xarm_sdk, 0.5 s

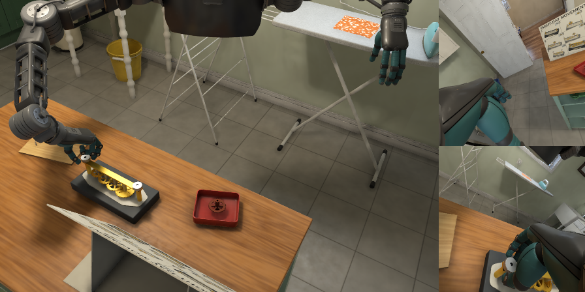R 504 -357 104, 0 0 -100, -63 77 0, 28, tips 15 25 124, 24 68 125, 5 68 125, -10 43 56. L 381 467 377, 0 0 -100, -100 0 0, 96, tips 15 12 123, 21 -106 124, 4 -106 125, -13 -107 122. Base. Camera 1291 45 906, -73 0 -68, -3 100 3
right.set_servo_cartesian([503.8, -357.1, 103.7, 179.9, 0.1, -140.8])
right.set_gripper_position(248)
right.move_thumb(14.5, 25.3, 124.1)
right.move_index(24.3, 68.2, 125.4)
right.move_middle(5.5, 68.4, 124.6)
right.move_ring(-9.9, 42.7, 56.3)
left.set_servo_cartesian([381.3, 467.1, 377.4, -180.0, 0.0, -90.0])
left.set_gripper_position(850)
left.move_thumb(15.0, 12.0, 123.1)
left.move_index(21.1, -105.7, 124.2)
left.move_middle(4.0, -106.2, 125.3)
left.move_ring(-12.6, -106.9, 121.5)
base.move(0.0, 0.0, 0.0)

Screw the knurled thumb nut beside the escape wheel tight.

right.set_servo_cartesian([504.0, -356.7, 103.5, 179.9, 0.2, -112.9])
right.set_gripper_position(270)
right.move_thumb(14.6, 24.3, 124.1)
right.move_index(23.3, 69.2, 125.4)
right.move_middle(6.5, 69.9, 124.7)
right.move_ring(-9.9, 40.5, 65.8)
base.move(-0.1, -0.2, 0.0)
